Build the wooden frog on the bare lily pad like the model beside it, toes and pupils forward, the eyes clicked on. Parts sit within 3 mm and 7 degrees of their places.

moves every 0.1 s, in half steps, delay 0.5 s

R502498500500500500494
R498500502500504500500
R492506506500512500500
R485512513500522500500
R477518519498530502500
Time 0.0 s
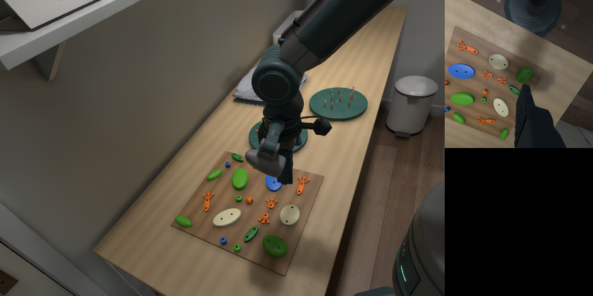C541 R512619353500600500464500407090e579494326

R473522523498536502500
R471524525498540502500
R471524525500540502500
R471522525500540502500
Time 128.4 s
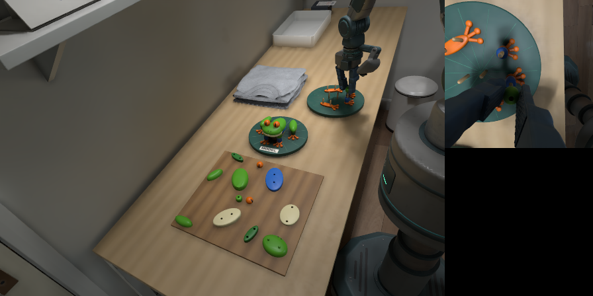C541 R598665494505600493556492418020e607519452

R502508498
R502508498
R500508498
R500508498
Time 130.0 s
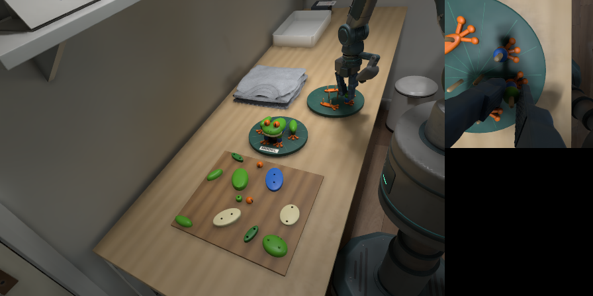C541 R598671494504600493556492418019e606523456

R502494496
R502490494
R502474494
R498454494
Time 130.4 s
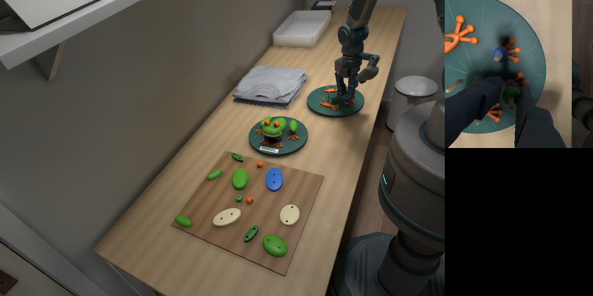C541 R598672494504600493556492418024e606524456

R481434483500502500500
R460426466
R435440447500504500500
R421462434500504500500
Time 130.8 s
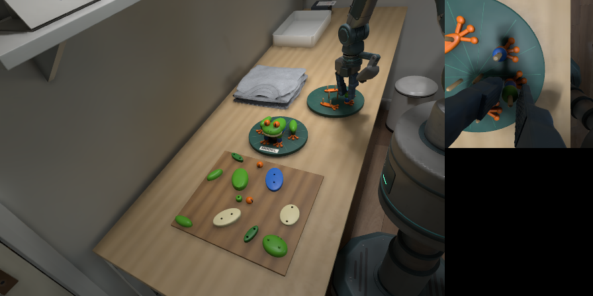C541 R598671494504600493556492418024e606523456

R413476428500504500500
R410478426500504500500
R412480424498504500500
R412482424498504502500
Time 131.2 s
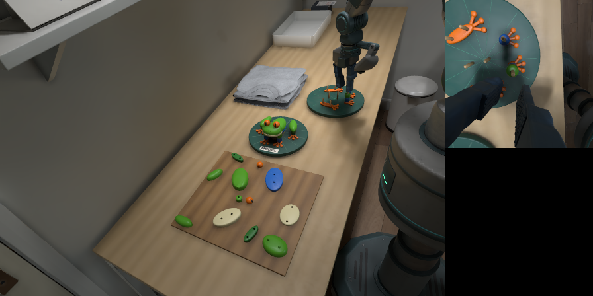C541 R593658489504600494555492417024e605515447

R412486422498506502500
R412488422500506502500
R412492422
R412496420498504502500
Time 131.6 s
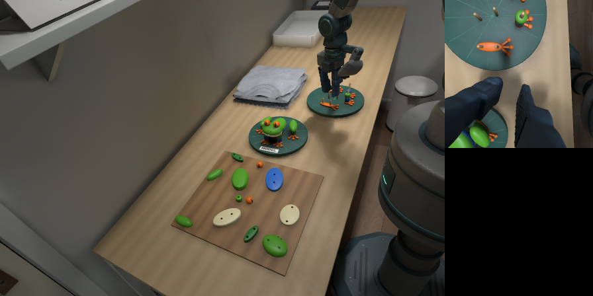C541 R574653475505600494553492415024e597509436

R412498418498506502500
R414500418
R416500418500504502500
R418500416500504502500
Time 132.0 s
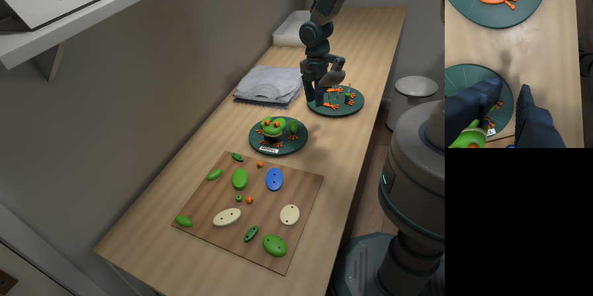C541 R556650459505600494550493414024e588506426

R418500416500506502500
R418504416
R420508414498504502500
R420512412498504502500
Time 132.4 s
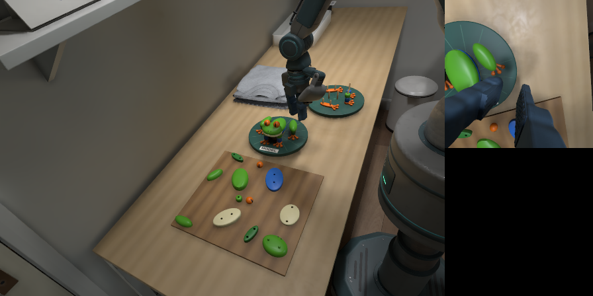C541 R540650445504600494548493412024e579507417

R422514414498506502500
R424520413
R426524413498504502500
R426526411500506502500
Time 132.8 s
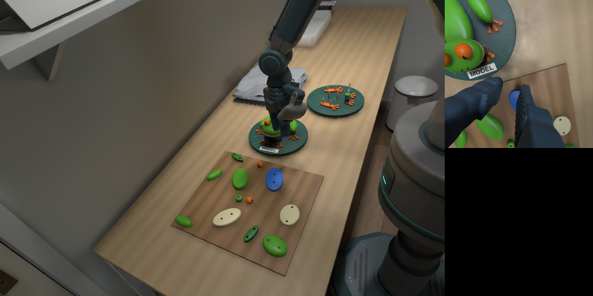C541 R521650425504600495545493411024e570509408

R428528411500506502500
R430530413
R430532413498504502500
R432532413498506502500
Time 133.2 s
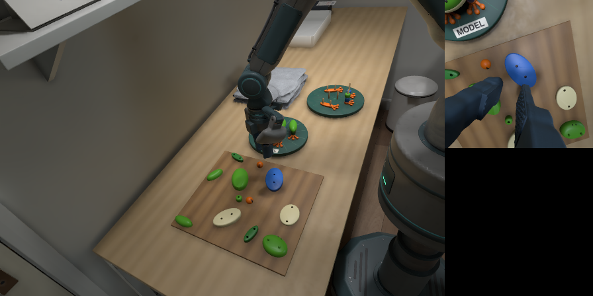C541 R505654407504600494542493409024e560514399

R434532417
R438530423500504502500
R455526442
R472520463498502502500
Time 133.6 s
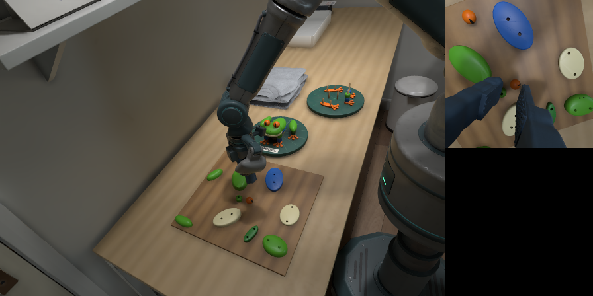C541 R489660389503600495539494408024e549522389

R487512485
R496504494
hold
hold
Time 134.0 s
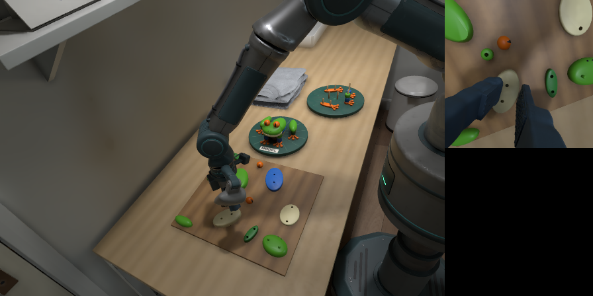C541 R477666374503600495536494407024e540533380

hold
hold
hold
R504498504
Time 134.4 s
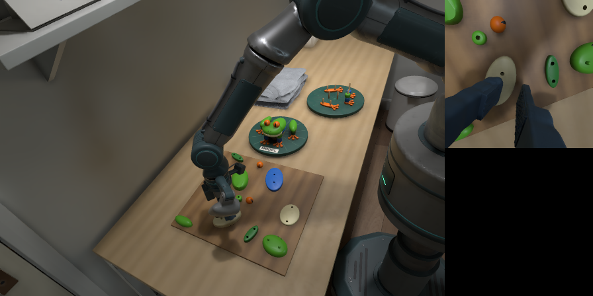C541 R473669368503600494535493407024e538537377

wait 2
R502496502
hold
R502498502500500500534
R502508502
R502522502
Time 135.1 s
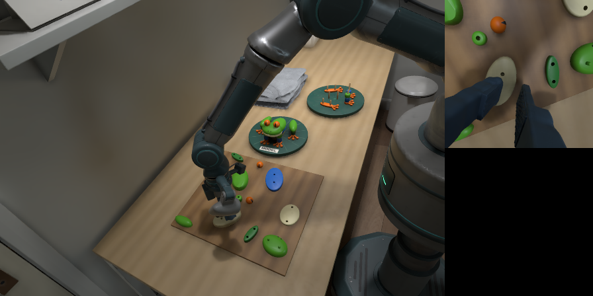C541 R473669369502600494535493407024e538537377

R502530500
R502532500
R502530500500502502500
R504528502
R504524502
R502520502
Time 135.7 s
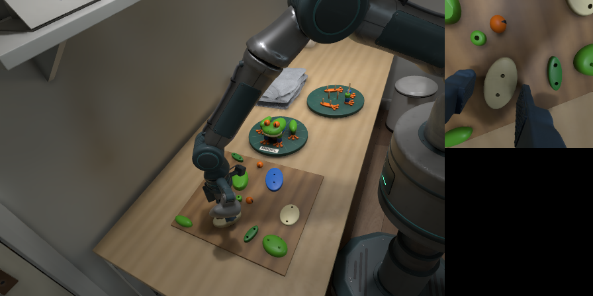C541 R473672369503600494535493407058e537538377

R502512500
hold
hold
hold
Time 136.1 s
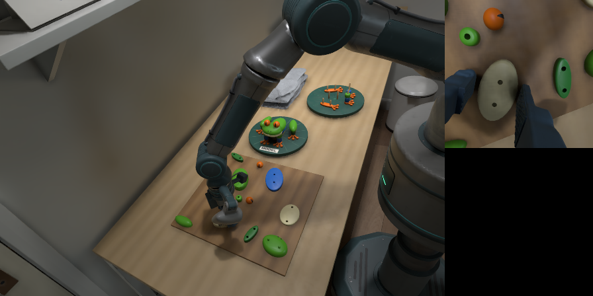C541 R473679369502600494534493406058e534543377

R502496502500500500488
hold
hold
hold
hold
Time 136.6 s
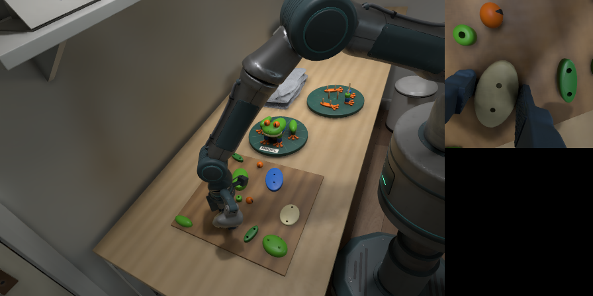C541 R473682369502600494534494406058e533545377

R502498500500500500494
hold
hold
R504478502
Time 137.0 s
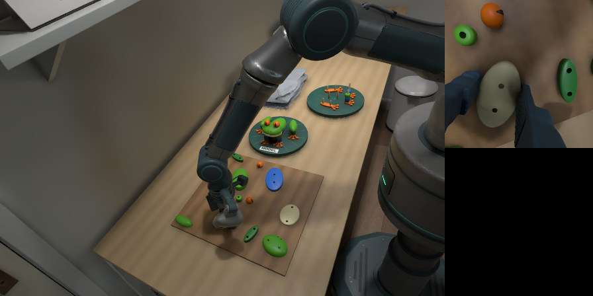C541 R473682369502600494534494406050e533545377

R508456506
R521436523500504500500
R538428544500510500500
R553434564500512500500
R564446575500514500500
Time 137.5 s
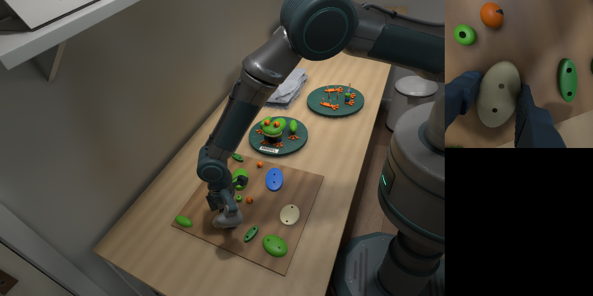C541 R473682369502600494534494406050e533545377

R568456579500514498500
R568456579502514498500
R568456579502514498500
R568456581500514498500
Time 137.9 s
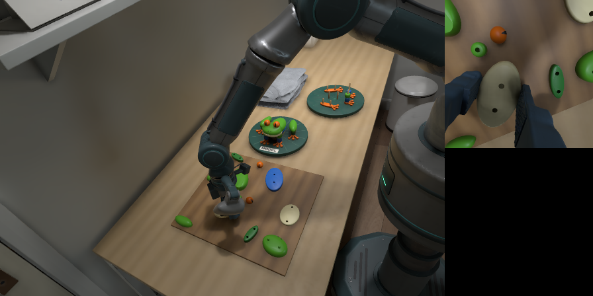C541 R477671373501600494531494405050e539535380

R570458583500514500500
R570464583502514500500
R572472583502514498500
R572480585500514498500
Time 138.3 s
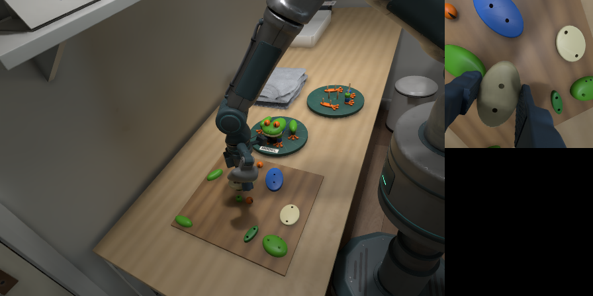C541 R490661389501600493522493403050e549523389

R574488585500514498500
R574492585502514498500
R574494585502514498500
R572494587502514500500
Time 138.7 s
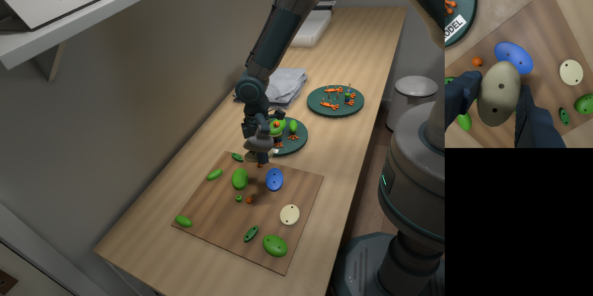C541 R504653406500600493512493401050e560513397

R572496587502514500500
R574498585502514498500
R572498585502514498500
R572500585502514500500
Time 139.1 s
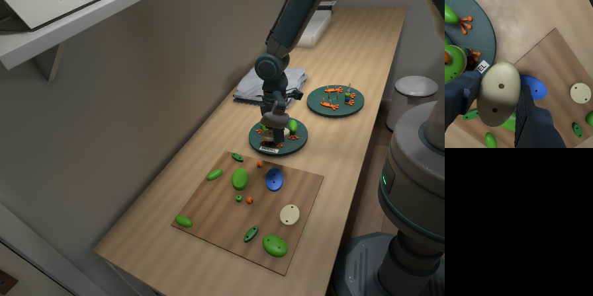C541 R519650423500600493501493400050e569509406

R572500585502514500500
R574500585500514498500
R574502585500514498500
R572506585502514498500
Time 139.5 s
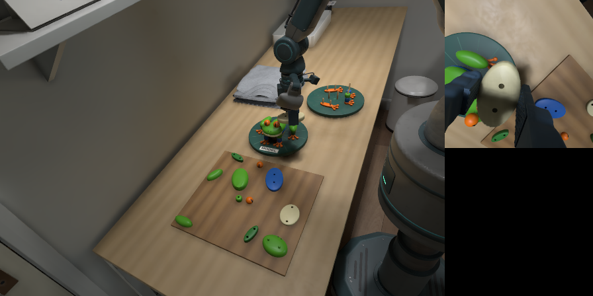C541 R534650441499600493491493401050e578507415

R572508585502514498500
R572510585502514498500
R572512587502514500500
R572514585502514500500
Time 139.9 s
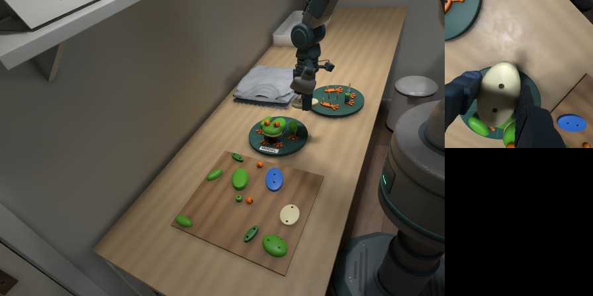C541 R549650459498600493481493402050e586507425

R572518583502514498500
R568524581502514498500
R559540569502514498500
R547554554502512500500
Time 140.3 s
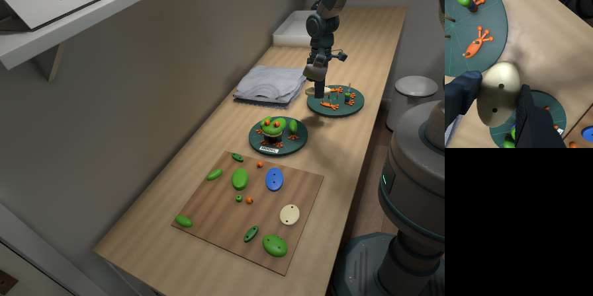C541 R564652477498600493471492405050e593510435

R527554531
R511542512
R500524498
R498510496
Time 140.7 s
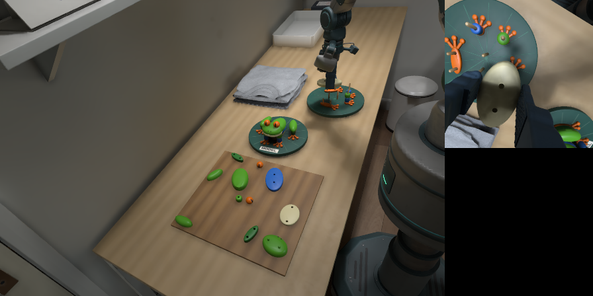C541 R579656494497600493462492408050e600515446

R500500498
hold
hold
hold
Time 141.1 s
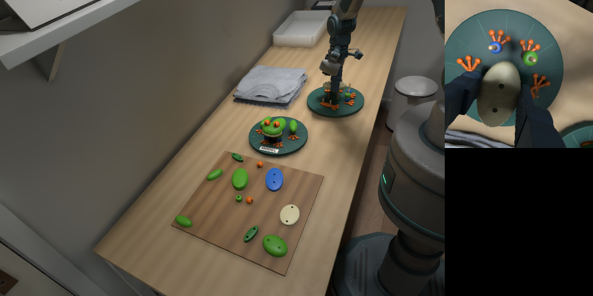C541 R585666502497600493457493410050e603524455

hold
hold
R500496496
R500496494
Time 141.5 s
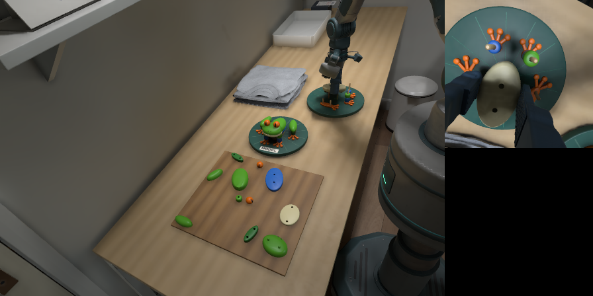C541 R585668502497600494457493410050e602524456

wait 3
R500500498
R500504496
R500508496
R502508498502500500500
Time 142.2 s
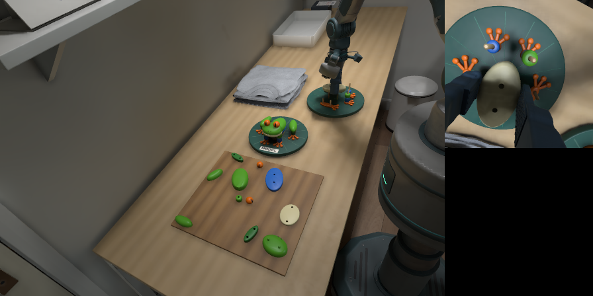C541 R585668502497600494457493410050e602524456

R502508498
R502508498
R500508498
R500508498
R500508498
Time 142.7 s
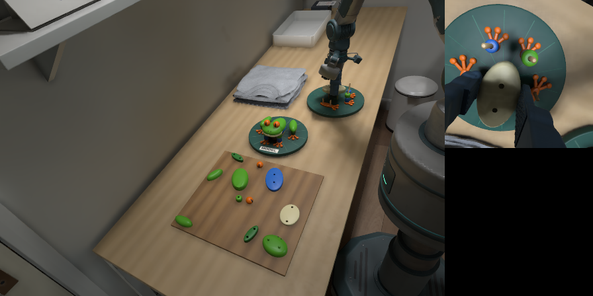C541 R585669502497600494457493410050e602525457

R502508498502498500500
R502508498
R500508496
R500508496
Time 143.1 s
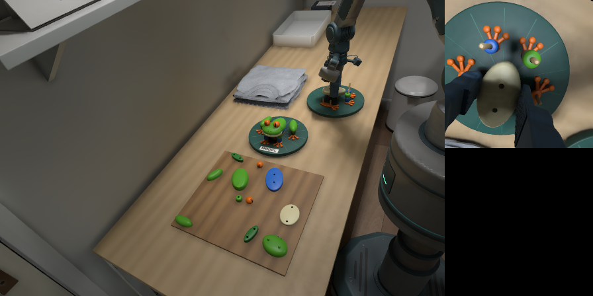C541 R585672502497600494457494410050e601527458

R502508498
R502508498
R502508498
R500506498
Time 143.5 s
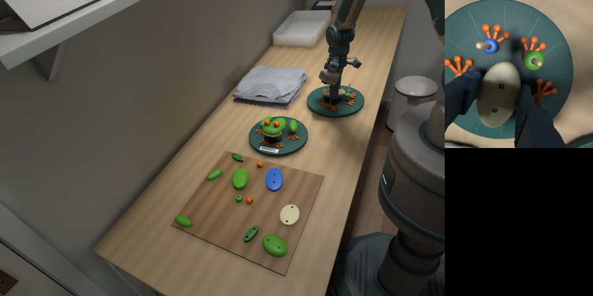C541 R585674502497600495457494410050e601528459

R500508498
R500508498
R502508498
R502506498
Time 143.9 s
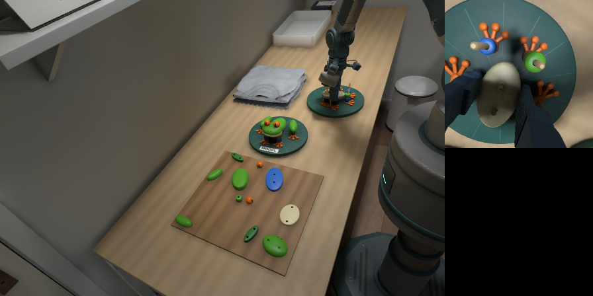C541 R585676502497600495457494410050e601529460

hold
hold
R502498498
hold
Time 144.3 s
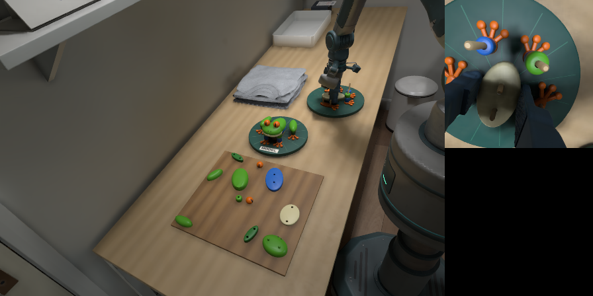C541 R585679502497600495457494410050e600531461

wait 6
R502498498500500500510
R502498498500500500504
hold
R500496498
hold
hold
hold
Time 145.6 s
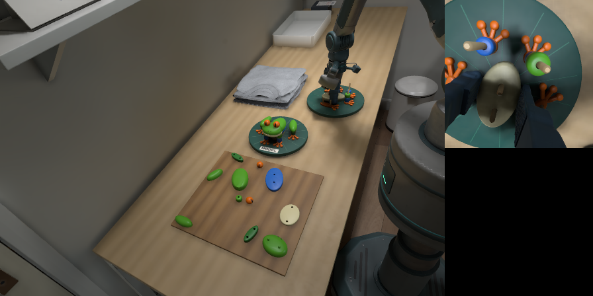C541 R585679502497600495458495410050e600531461

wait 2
R500496496
R500492494
R500476494
R500454496
R500424496
R494404490
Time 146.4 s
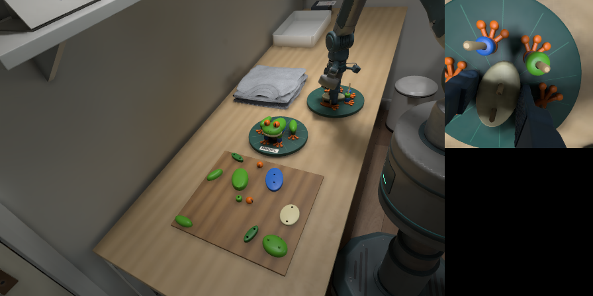C541 R585679502497600495458494410054e600531461

R472410467
R449430442
R430454425498498500500
R424468419
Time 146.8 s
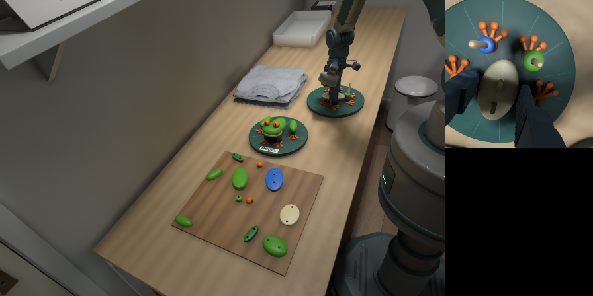C541 R584676501497600495458495410054e601528459

R424478415
R422480414500498500500
R422484414
R422486414
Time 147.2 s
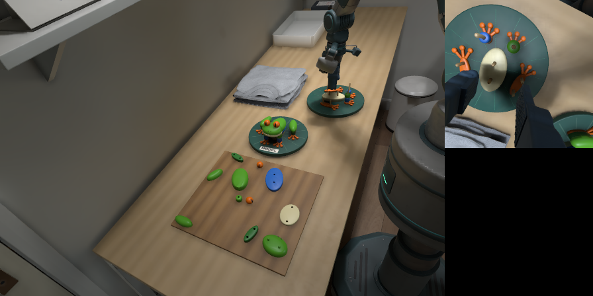C541 R579657495497600496458495410054e600516446

R422490414498498502500
R420492414
R420496414
R422498414
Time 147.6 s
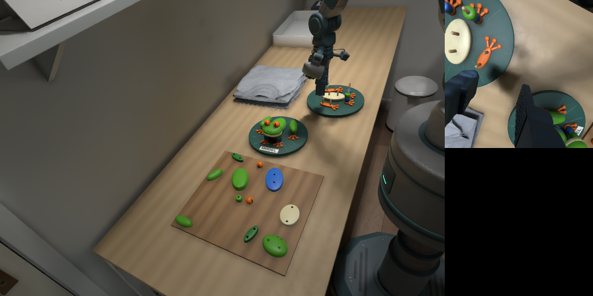C541 R565652481498600495458495409054e592510435

R422498414500498502500
R420498414
R420498412
R420500414498498500500
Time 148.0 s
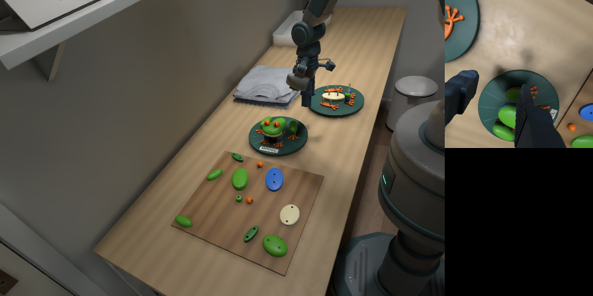C541 R546650461498600496460495409054e584507425

R420502414
R420506414
R422510414
R422514416498498502500
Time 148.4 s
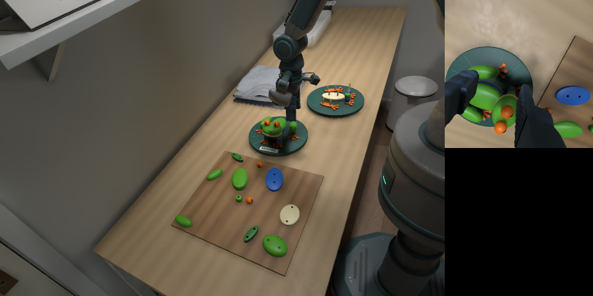C541 R530650443498600496461496408054e576508415

R422520418
R422528418
R424538419500498502500
R428544423
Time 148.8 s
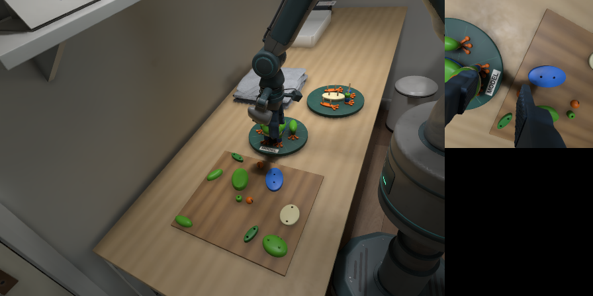C541 R513650425498600496461496408054e567510406

R433548427
R439550435498498502500
R454542452
R471532469
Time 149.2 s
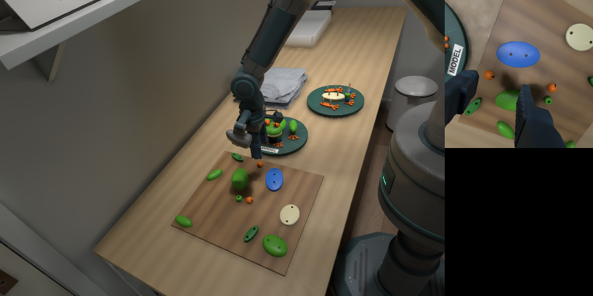C541 R497654408498600495462495407054e556517398

R487516487
R498508496
R500500500
hold
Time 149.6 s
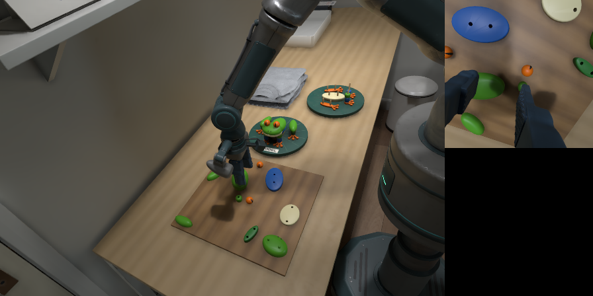C541 R482664392498600496464496407054e544528390

hold
hold
hold
hold
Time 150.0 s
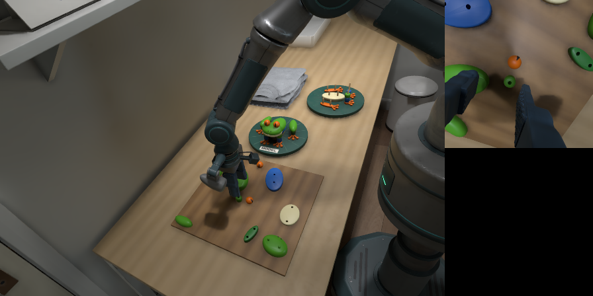C541 R478669388498600495464495407054e541532388

R504498504
hold
R504496504
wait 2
R502510502500500500473
R502524502
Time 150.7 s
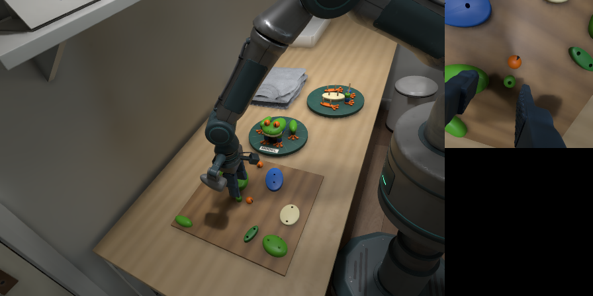C541 R478669388498600495464495407054e541532388

R502532502
R502532500
R502530500
R504530500
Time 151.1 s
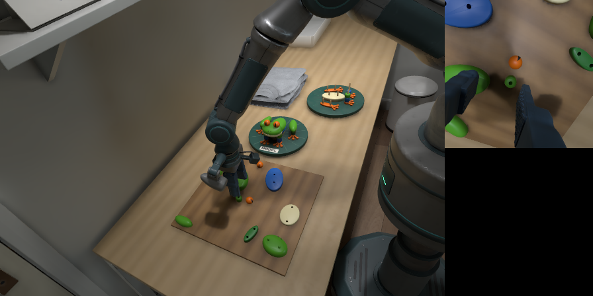C541 R478669389498600495464495407054e541532388

R504524502
R504520502
hold
R502502500
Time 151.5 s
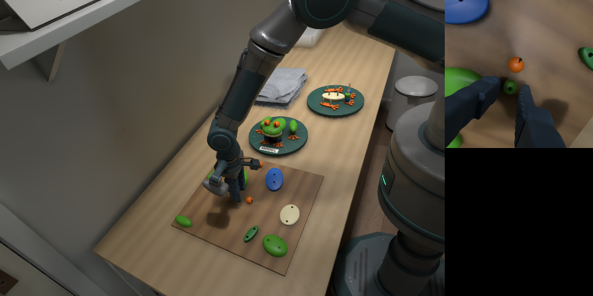C541 R478676389498600495464495407027e538536388

hold
hold
R502496502500500500488
hold
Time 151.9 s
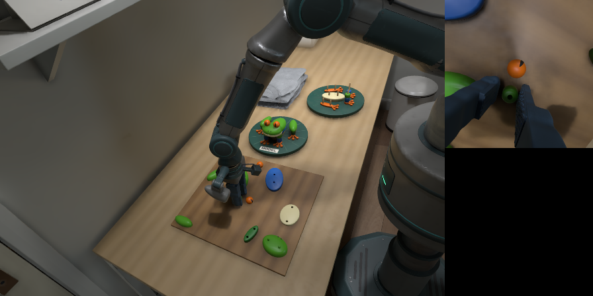C541 R478682389498600495464495407027e536540388

hold
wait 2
R502498500500500500495
hold
hold
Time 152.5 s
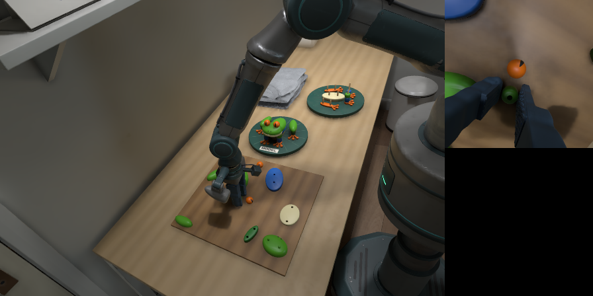C541 R478682389498600495464495407020e535541388

R504478502
R508456506
R521432519500504500500
R538422536500508500500
R555424553498510500500
R567436563498510500500
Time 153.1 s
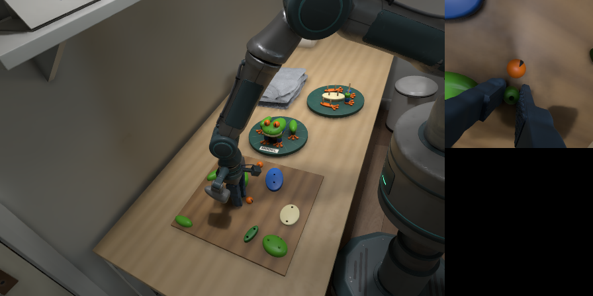C541 R478682389498600495464495407019e535541388

R573446569500510498500
R575450571500512498500
R575452573500512498500
R578456574500510500500
